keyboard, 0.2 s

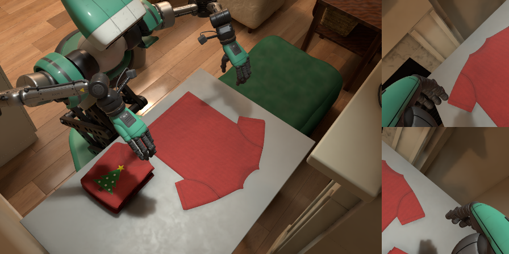R -115 907 557, 0 100 0, 80 0 -61, 96, tips 15 -12 123, 21 106 124, 4 106 125, -13 107 122, -28 104 102. L 205 968 895, 2 100 0, -66 1 75, 66, tips 15 -7 124, 21 -87 125, 4 -88 125, -12 -88 122, -27 -93 108. Base. Camera 1952, 4 83 56, 100 -5 0

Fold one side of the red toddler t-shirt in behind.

L> d8 f8 s5 e5 l1 x22 thumb 0 -9 0 index 0 8 0 middle 0 7 0 ring 0 7 0 little 0 11 1
